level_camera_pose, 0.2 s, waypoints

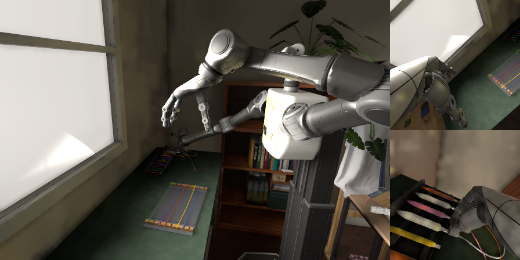R -118 696 1714, -25 97 6, 23 0 97, 0, tips 19 44 122, 20 58 124, 7 49 68, -11 46 61. L -14 170 628, 0 100 0, 93 0 -37, 104, tips 9 10 133, 25 -112 135, 6 -113 135, -11 -113 131. Base. Camera 718, 1 29 96, 100 -2 0
R470674678475597506523500597000t500500500i500500500m500500500r500500500 L497543407500600500593500463104t500500500i500500500m500500500r500500500 B500500500

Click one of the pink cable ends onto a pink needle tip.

R471674678t500499500i500501500 L497542407
